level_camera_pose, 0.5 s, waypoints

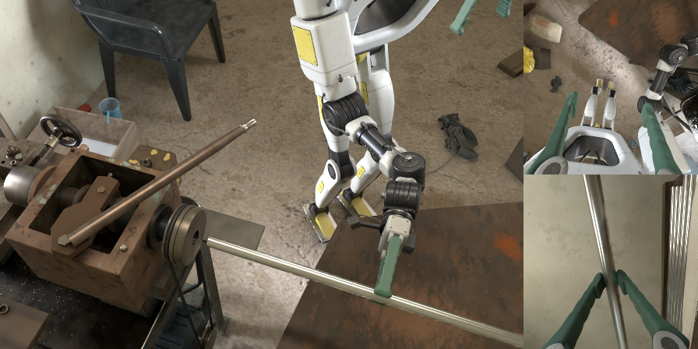R 230 928 402, -34 0 -94, -1 100 0, 23. L 493 680 959, -1 100 -1, -89 -1 -46, 124. Camera 2025, -1 80 61, 100 1 0
R557732351466500406499600500023 L623670490499600499411499454124

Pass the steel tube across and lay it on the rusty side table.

R573732353471500404500600500001 L627681479497600490427492432124
